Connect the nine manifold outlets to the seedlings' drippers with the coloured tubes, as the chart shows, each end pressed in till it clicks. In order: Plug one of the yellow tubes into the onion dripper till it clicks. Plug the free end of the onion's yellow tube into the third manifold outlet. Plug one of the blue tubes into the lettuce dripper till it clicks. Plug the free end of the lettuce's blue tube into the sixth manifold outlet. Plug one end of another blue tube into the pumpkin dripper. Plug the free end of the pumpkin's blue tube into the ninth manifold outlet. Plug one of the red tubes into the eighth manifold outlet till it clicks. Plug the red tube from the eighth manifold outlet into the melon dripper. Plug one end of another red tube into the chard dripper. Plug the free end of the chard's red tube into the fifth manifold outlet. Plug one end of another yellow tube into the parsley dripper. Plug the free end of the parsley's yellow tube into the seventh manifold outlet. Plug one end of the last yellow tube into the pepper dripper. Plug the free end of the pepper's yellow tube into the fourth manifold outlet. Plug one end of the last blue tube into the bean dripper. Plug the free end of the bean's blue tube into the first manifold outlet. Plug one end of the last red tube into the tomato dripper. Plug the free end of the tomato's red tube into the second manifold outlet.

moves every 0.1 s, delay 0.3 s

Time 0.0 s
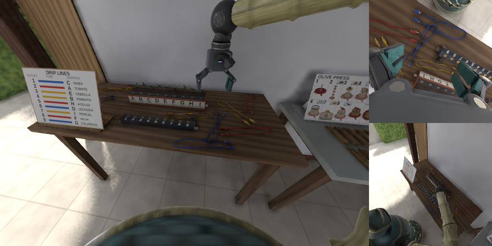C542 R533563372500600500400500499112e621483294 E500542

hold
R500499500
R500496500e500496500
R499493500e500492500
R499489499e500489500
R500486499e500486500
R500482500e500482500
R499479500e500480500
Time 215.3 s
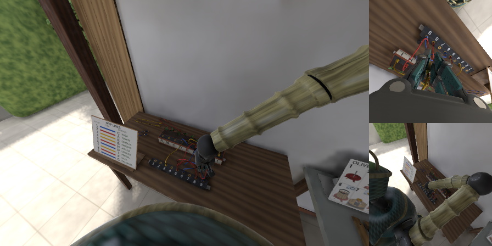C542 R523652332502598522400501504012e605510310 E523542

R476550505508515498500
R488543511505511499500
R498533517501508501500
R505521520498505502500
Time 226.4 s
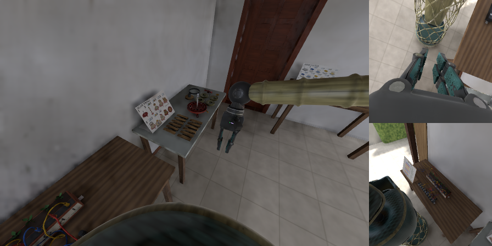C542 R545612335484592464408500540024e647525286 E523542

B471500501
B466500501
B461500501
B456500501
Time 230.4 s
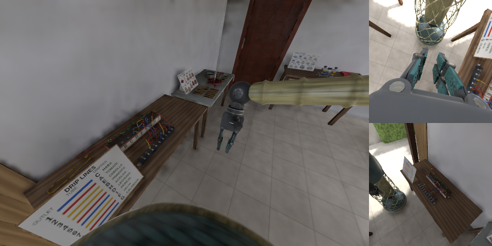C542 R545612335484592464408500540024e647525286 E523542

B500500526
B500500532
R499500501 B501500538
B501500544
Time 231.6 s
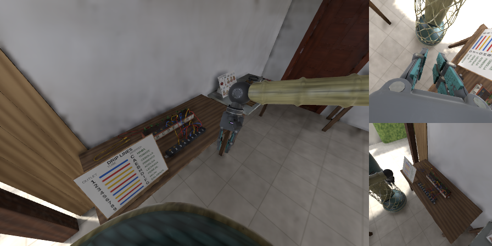C542 R545612335484592464408500540024e647525286 E523542

B500500582
R499500500 B500500583
B500500584
B500500585
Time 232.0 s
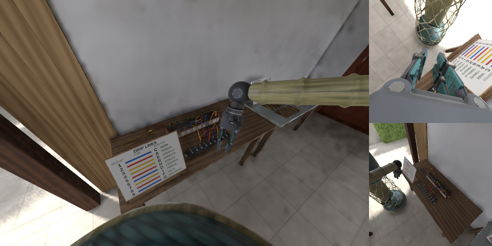C542 R545612335484592464408500540024e647525286 E523542

B499500585
B499500584
B500500583
B500500581
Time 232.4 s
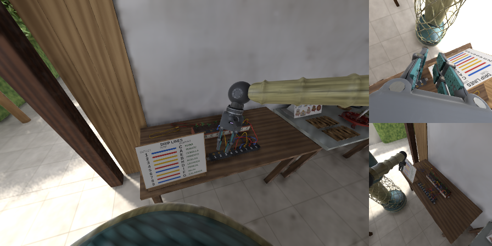C542 R545612335484592464408500540024e647525286 E523542

B500500578
B500500576
B500500573
B500500569
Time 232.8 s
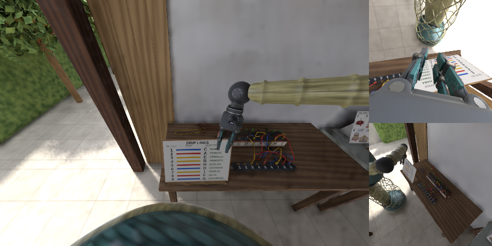C542 R545612335484592464408500540024e647525286 E523542

B500500564
B500500560
B500500555
B500500549
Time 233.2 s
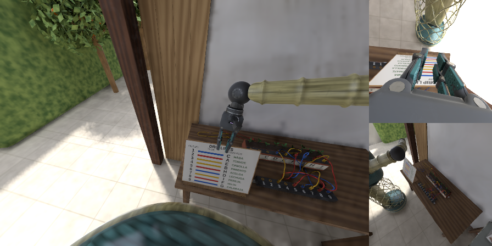C542 R545612335484592464408500540024e647525286 E523542

B500500543
R501499499 B500500538
B500500532
B500500525
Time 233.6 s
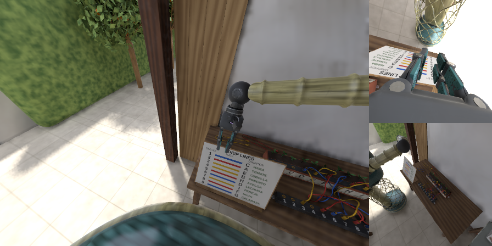C542 R545612335484592464408500540024e647525286 E523542

B500500517
R501500499 B500500511
R501500499
hold
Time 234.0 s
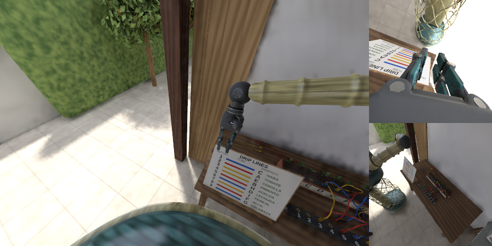C542 R545612335484592464408500540024e647525286 E523542

hold
B500500500 E493500
E472500
E441500
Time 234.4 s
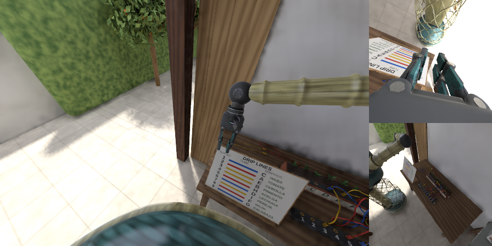C542 R546612335484592464408500540024e647525286 E523542

E408500
E380500
E361500
E353500
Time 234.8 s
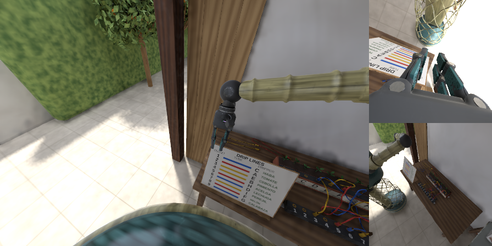C542 R535612338488592463405500531024e641525300 E517542

E357500
E372500
E399500
E433500
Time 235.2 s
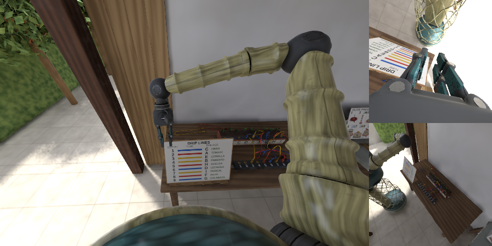C542 R471612339509592462403500476024e582525363 E485542

hold
hold
hold
hold
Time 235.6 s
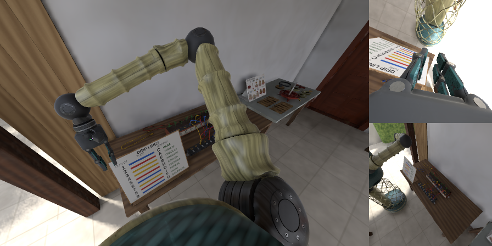C542 R423612313526592471425500433024e510525385 E458542

hold
hold
R500500500500500500536
R499503505500498499500
R498507512499496499500
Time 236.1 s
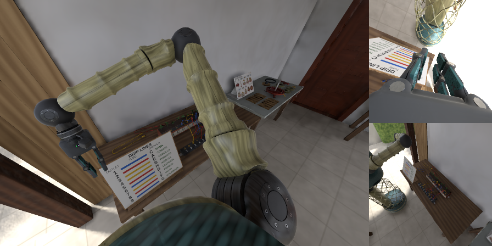C542 R419612309527592472429500430024e502525385 E455542

R496514523498492498500
R495520535497489496500e495522508
R493524542497487495500e491527508
R492527546497485495500e489525506
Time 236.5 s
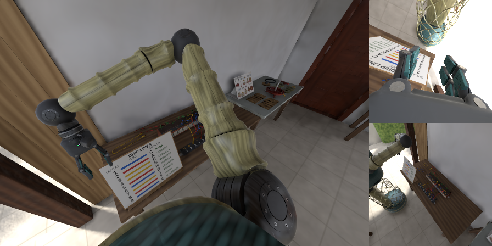C542 R419613311529592472431500428060e502526386 E455542

R492529548497483494500e486524504
R491529550497483494500e482525502
R491530551498483494500e482524501
R491530551499482494500e478521498
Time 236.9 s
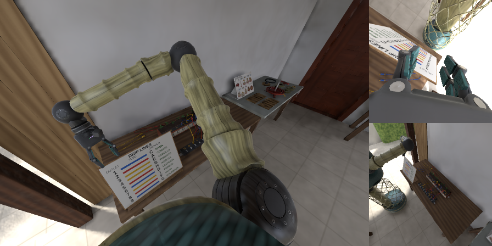C542 R416623328540588474446500416060e499537389 E455542

R491531550499482493500e476520496
R490531550500482493500e470507489
R490531550500482493500e463493481
R490529550501482493500e460494479
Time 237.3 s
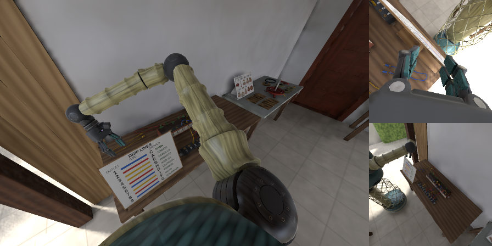C542 R412636351554582482469499405060e491547389 E455542

R490530550501482493500e461500479
R490531551502482494500
R489530552502482494500
R490531551502481493500
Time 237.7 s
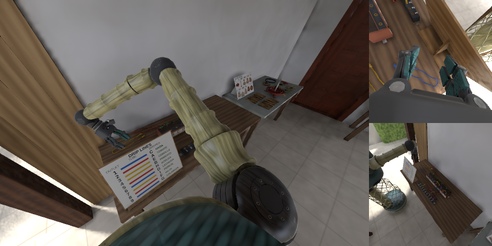C542 R409649373565575495494499400060e477549383 E455542

R490531550503481493500e476531489
R490531550504481494500
R490532551504481494500
R490532551504481494500
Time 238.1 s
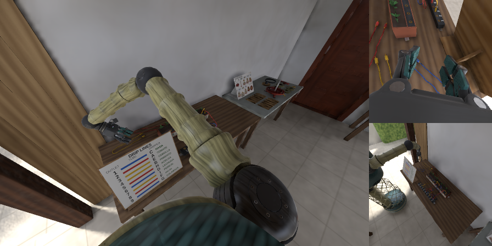C542 R404663395572568513520498402060e463557377 E455542

R489532550505481495500e484534488
R490531549505481495500
R491531547505481495500
R492530542505483496500
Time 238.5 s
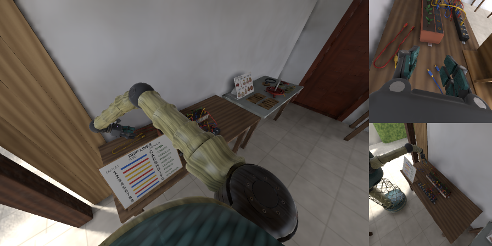C542 R400676417572560535545498410060e453572371 E455542

R493531531505487497500e494537489
R495531521504490498500e497537491
R497526511
R498518504
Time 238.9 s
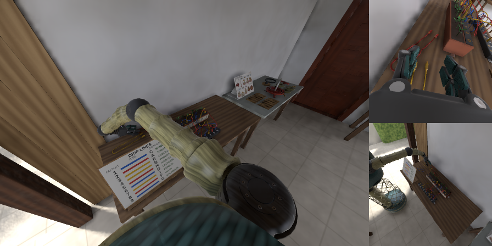C542 R397689438566552555565498424060e448589366 E455542

R498509500501498501500
R500503499
hold
hold
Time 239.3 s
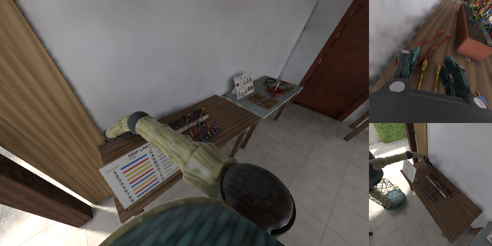C542 R395701444562549562571499430060e446603362 E455542

R503504507498500502470
R505508513497500503500
R505512511497500502500
R502514505498500501500
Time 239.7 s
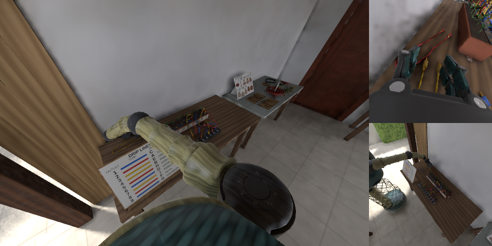C542 R395701444561549563572500430060e446603362 E455542

R500512502
R500508500
R500503500
hold
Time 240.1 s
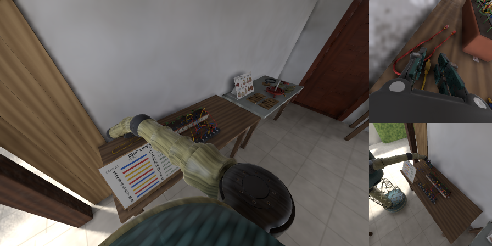C542 R397706448560553560572499430030e448608362 E455542

hold
R500501500500501500500
R501501500500501500490
R501501500500500500470
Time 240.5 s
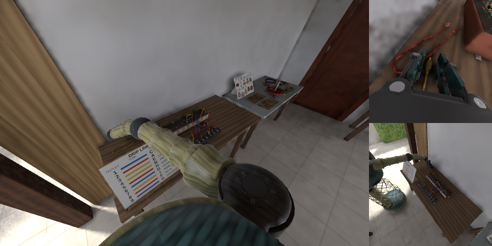C542 R397708448559553561572500430030e447610361 E455542

hold
hold
hold
R500498500
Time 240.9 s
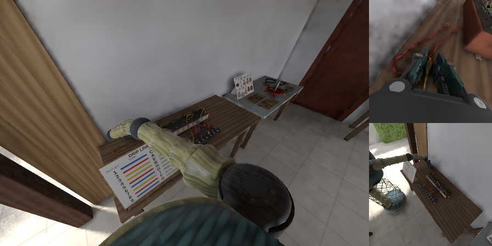C542 R397708448560553560571500430012e448610361 E455542

R501494500
R503486498499500502500
R506479494497499503500
R511470489495498505500e522440531
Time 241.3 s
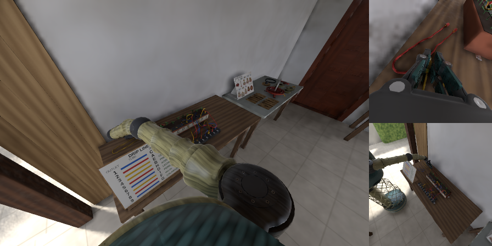C542 R397708448560553561571500430011e448610361 E455542

R517466485492497506500e532433535
R522462481490497508500
R525460477488496510500
R527458475487496510500e557436530
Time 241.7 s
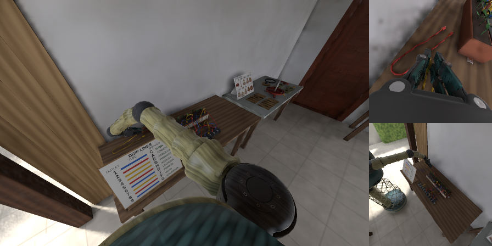C542 R401698445555558560574500432011e453592370 E455542

R528459473487496510500e561445526
R528461474487495509500e563450520
R527460475486495509500e565458517
R527460475486495509500e568465514
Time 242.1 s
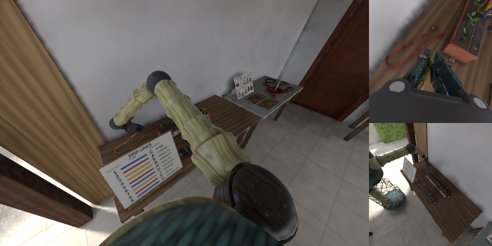C542 R412682435541575552578500438011e473562384 E455542

R528460474486495509500e569471511
R529460474485495509500e571476508
R529461476484495508500e573484506
R532464481483494508500e576494505
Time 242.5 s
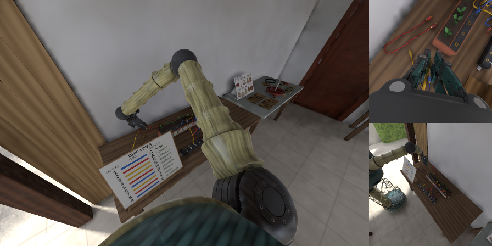C542 R424665424526588540583501445011e501542391 E455542

R535470489483493509500e578504503
R537482505482493509500e574515502
R538496520482494508500e564526502
R536507532483494507500e550531502
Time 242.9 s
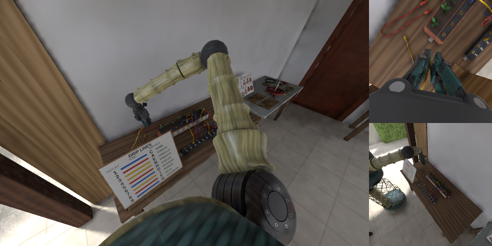C542 R438649415511597520588500452011e532535394 E455542

R534513537485495506500e538530501
R532516538486495506500e527528501
R531517538487495506500e517527502
R530522536487495505500e508526503
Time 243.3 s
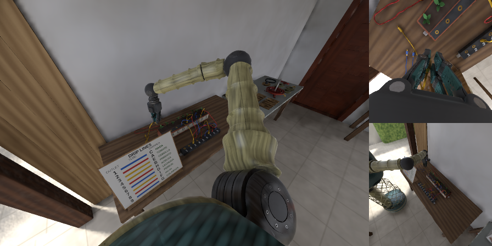C542 R453649424498600495592499461011e559545395 E455542

R527527533486494505500e498527505
R519532525486494505500e488528507
R512535516487495504500
R506533508490496503500
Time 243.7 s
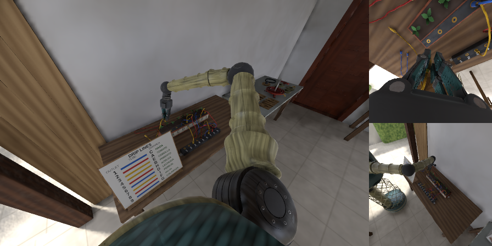C542 R467657440491596473595500468011e567557396 E455542

R502528503492497502500
R500520499495498501500
R500513499497499501500
R499505499
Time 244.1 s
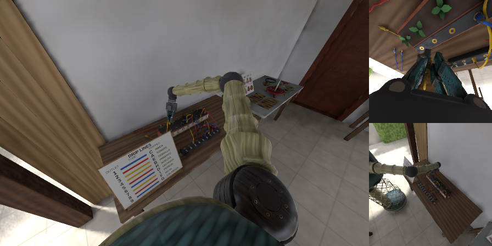C542 R472672446488589455597500475012e560568398 E455542

hold
hold
hold
hold
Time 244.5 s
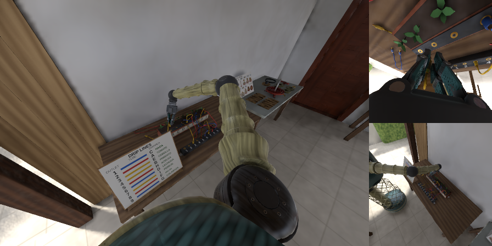C542 R472677447488586451597500476012e556573400 E455542

hold
hold
hold
hold
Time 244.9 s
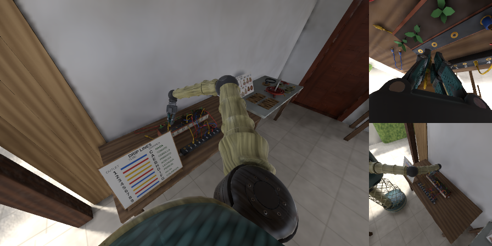C542 R472677447488587451597500476012e556573400 E455542

R501507501499500500500
R502515503498500500500
R502521504
R502522503499500500500
R501517501
R500512499
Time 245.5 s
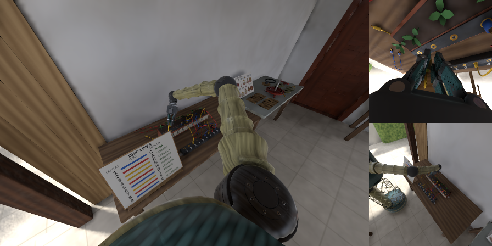C542 R472680448488586450597500476012e554575400 E455542

R500507499
R500505499
hold
hold
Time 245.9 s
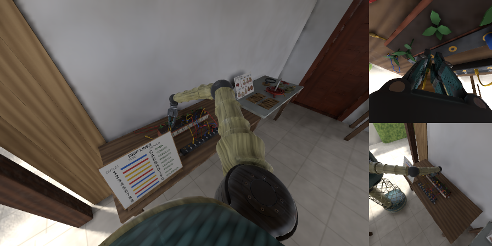C542 R473688448488585449597500476012e550579401 E455542

hold
R500501499502500500500
R500501499505500499500e508499499
R500501500508500498500
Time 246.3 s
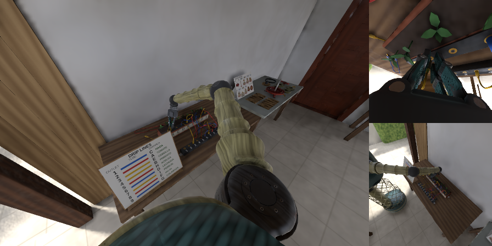C542 R473689449488585449597500476012e550580401 E455542

R500502500509500498500
R499504500510500498500
R499507499510501498500
R500511499507501498500
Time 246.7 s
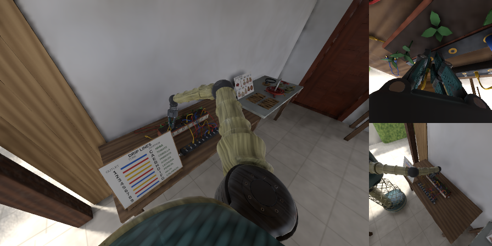C542 R473689449489588454597500476012e552578401 E455542

R500514500
hold
hold
R500509500502500500500
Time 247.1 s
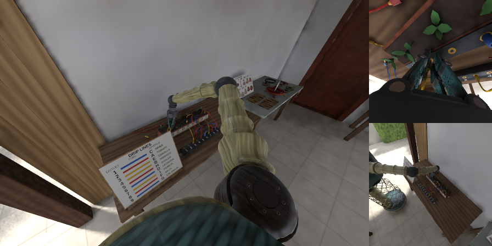C542 R472689449491593464597500476012e555575401 E455542

hold
R500508500
R500503500
R500498500
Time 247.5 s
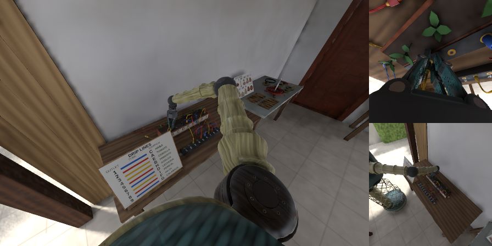C542 R473690449492593465597500476012e554575401 E455542

R499497499
hold
hold
R499497500500500500512
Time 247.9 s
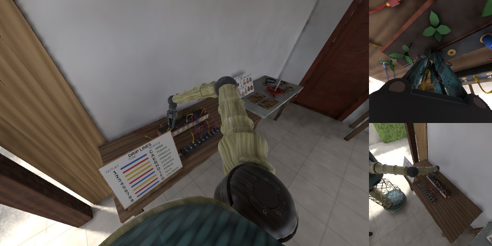C542 R473690448492593465597500476012e555574400 E455542

hold
hold
hold
R500497500
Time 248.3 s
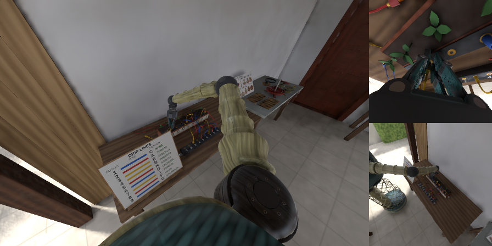C542 R473690448492594466597500476015e555574400 E455542

R501490502
R501483505
R501478507
R501480510500500500520
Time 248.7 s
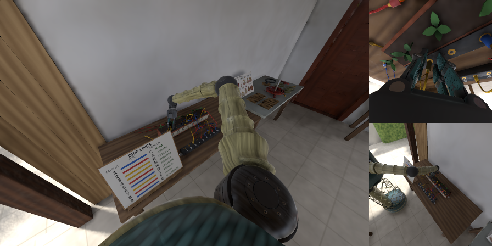C542 R473689448492594466597500476024e555573400 E455542

R501485513501500500500
R501493511
R500498505
hold
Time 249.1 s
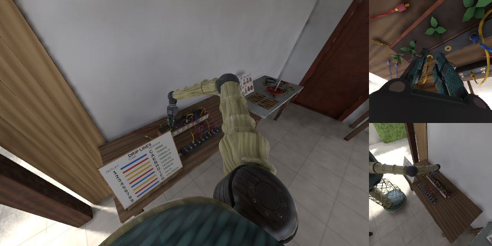C542 R473681452492594466597500476028e556570400 E455542

hold
R500499499
hold
hold
